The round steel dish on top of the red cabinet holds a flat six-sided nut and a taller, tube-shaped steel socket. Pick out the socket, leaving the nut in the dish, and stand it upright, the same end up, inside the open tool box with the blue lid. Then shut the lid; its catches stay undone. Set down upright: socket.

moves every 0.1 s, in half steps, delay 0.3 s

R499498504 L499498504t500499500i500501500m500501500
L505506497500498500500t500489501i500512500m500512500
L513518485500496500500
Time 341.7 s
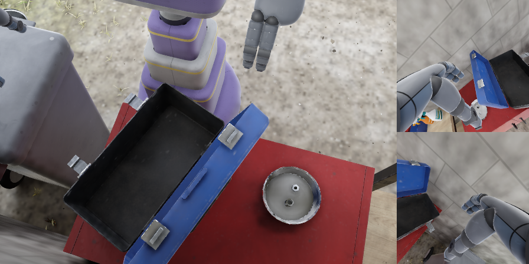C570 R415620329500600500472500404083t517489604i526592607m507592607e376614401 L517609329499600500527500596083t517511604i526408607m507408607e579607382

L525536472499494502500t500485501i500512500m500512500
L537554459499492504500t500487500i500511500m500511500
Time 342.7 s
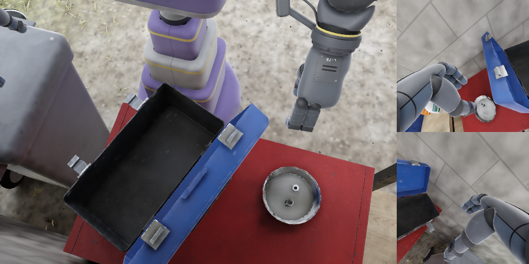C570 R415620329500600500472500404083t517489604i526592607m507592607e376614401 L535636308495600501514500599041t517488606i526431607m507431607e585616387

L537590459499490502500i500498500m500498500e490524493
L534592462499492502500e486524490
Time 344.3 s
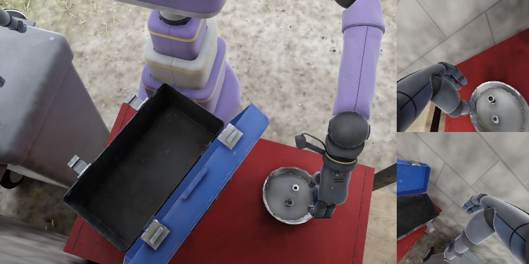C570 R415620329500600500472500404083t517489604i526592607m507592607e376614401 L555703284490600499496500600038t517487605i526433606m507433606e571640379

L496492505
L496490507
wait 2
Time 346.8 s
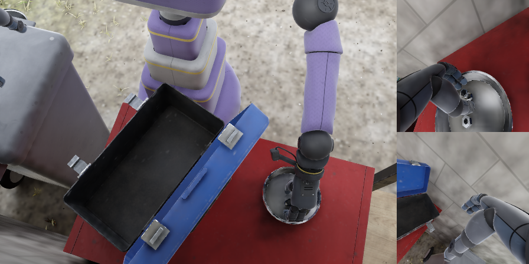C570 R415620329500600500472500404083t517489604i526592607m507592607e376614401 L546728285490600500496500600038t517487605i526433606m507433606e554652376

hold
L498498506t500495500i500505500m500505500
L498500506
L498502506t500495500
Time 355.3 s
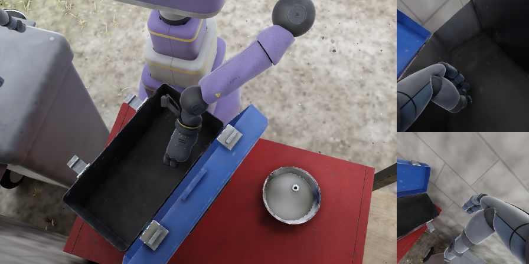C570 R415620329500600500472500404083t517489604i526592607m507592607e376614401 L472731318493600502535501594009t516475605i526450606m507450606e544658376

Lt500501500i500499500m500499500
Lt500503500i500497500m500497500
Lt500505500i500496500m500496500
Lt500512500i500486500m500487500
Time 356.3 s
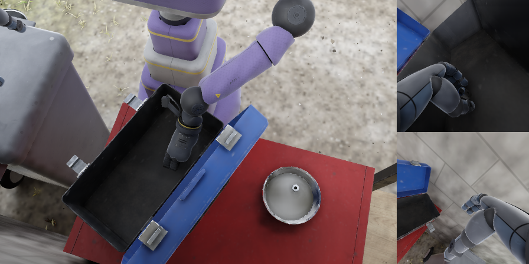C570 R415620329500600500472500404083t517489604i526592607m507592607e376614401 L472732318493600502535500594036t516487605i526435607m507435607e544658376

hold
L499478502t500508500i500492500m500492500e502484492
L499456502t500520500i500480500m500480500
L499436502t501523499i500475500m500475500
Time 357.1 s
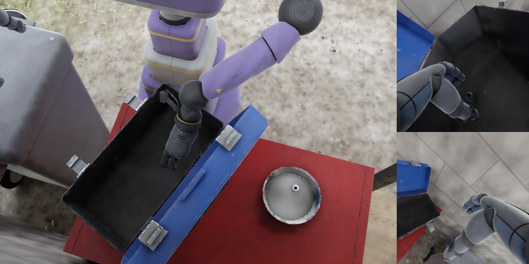C570 R415620329500600500472500404083t517489604i526592607m507592607e376614401 L472723318493600502535500594074t517504606i526414607m507414607e546654374

L500390506496510501500i500499500m500499500
L504398507493520502500
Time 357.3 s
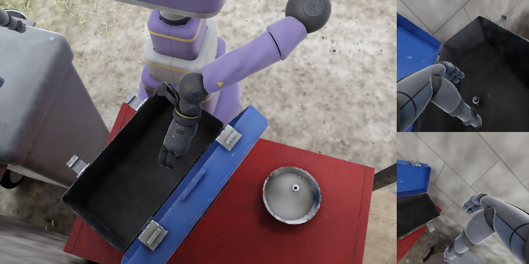C570 R415620329500600500472500404083t517489604i526592607m507592607e376614401 L472713318493600502535500594083t517510604i526409607m507409607e549651373

L505406510489528503500
L505412510486532504500
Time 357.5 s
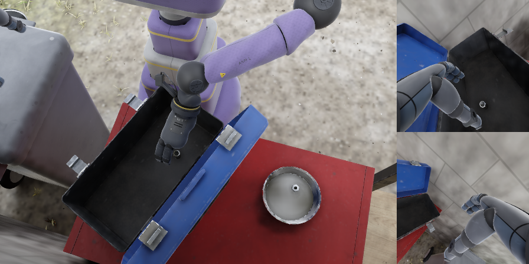C570 R415620329500600500472500404083t517489604i526592607m507592607e376614401 L472701318493600501536502593083t517511604i526409607m507409607e552645372

L506414508486534506500
R499498504 L506418508486534506500
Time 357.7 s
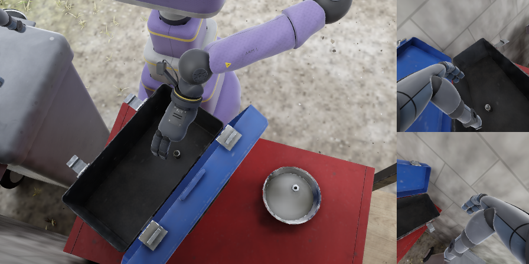C570 R415620329500600500472500404083t517489604i526592607m507592607e376614401 L473691319492600498544505590083t517511604i526408607m507408607e556640371

L505418510486532506500e531460507
L505418510486532504500
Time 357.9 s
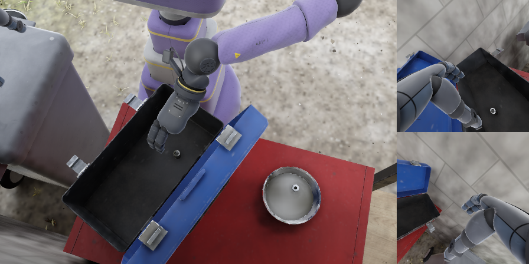C570 R415620329500600500472500404083t517489604i526592607m507592607e376614401 L473681319490599494555510583083t516511604i526408607m507408607e560636372

L507420511486534504500
L508422509486534506500
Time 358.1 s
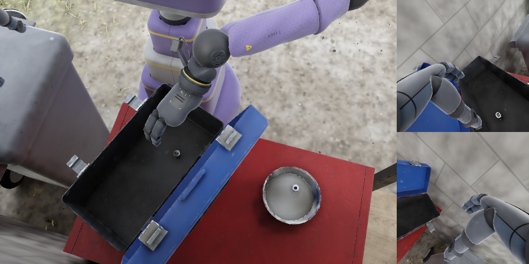C570 R415620329500600500472500404083t517489604i526592607m507592607e376614401 L474673320487599490564516575083t516511604i526408607m507408607e564632373

L511426505486534506500
L515434505486532504500
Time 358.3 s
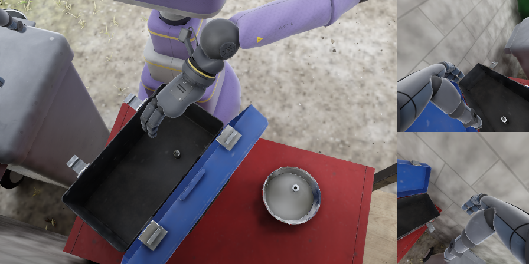C570 R415620329500600500472500404083t517489604i526592607m507592607e376614401 L475664320484598487573521566083t516511604i526408607m507408607e567628373

L520442504486532504500
L527450502486534504500
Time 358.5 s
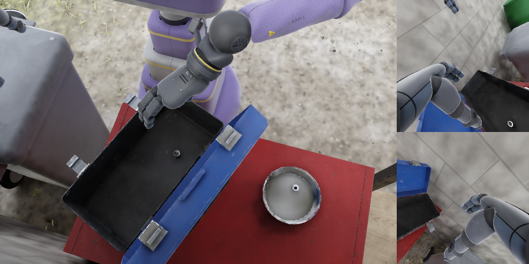C570 R415620329500600500472500404083t517489604i526592607m507592607e376614401 L476656321480597484580526555083t516511604i526408607m507408607e570625375

L529456500484534504500
L534466498484534504500
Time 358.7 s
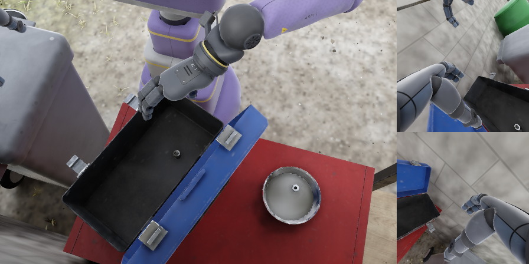C570 R415620329500600500472500404083t517489604i526592607m507592607e376614401 L478650321476595481585530544083t516511604i526408607m507408607e572622376

L537474494486534506500
L544480492486534506500
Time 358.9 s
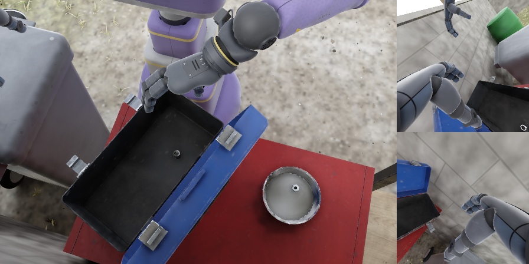C570 R415620329500600500472500404083t517489604i526592607m507592607e376614401 L481645320472594480589533531083t516511604i526408607m507408607e574621377

L548486491484534504500
L551494490484534504500e501506502
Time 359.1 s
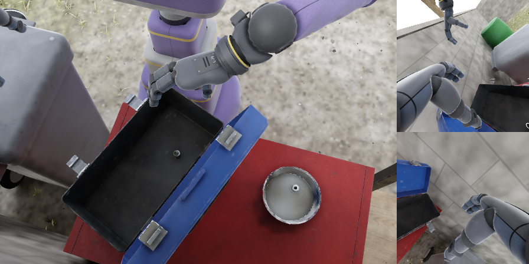C570 R415620329500600500472500404083t517489604i526592607m507592607e376614401 L485642320468592478592536518083t516511604i526408607m507408607e575622378

L555502489484534506500
L561510485484534506500
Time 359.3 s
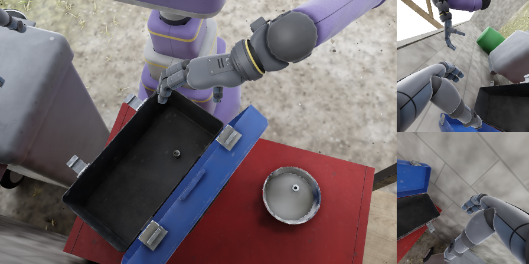C570 R415620329500600500472500404083t517489604i526592607m507592607e376614401 L490640318463590478592539505083t516511604i526408607m507408607e576623379

L565518484484534504500
L568524481484534504500
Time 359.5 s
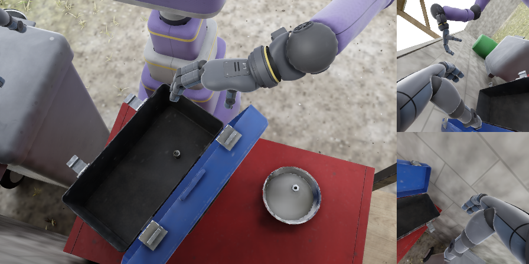C570 R415620329500600500472500404083t517489604i526592607m507592607e376614401 L497640316458588478591541488083t516511604i526408607m507408607e577624380

L568524481484532504500
L563524483486530504500
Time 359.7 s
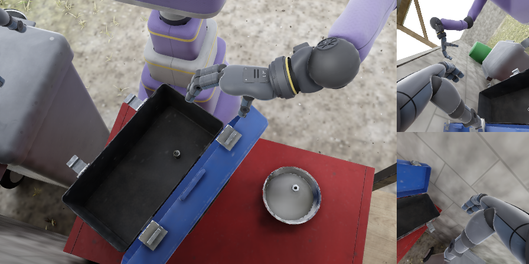C570 R415620329500600500472500404083t517489604i526592607m507592607e376614401 L502641315454586478588541477083t516511604i526408607m507408607e577625380

L556520485487528502500
L543514490489520501500
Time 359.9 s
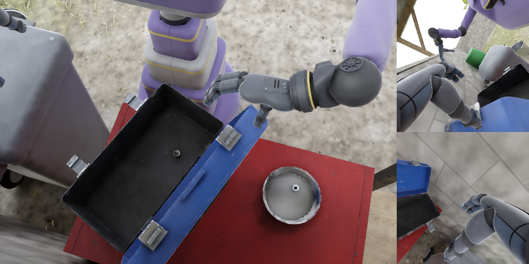C570 R415620329500600500472500404083t517489604i526592607m507592607e376614401 L510644312450584480584541464083t516511604i526408607m507408607e575627379

L527508493494514500500
L513502500
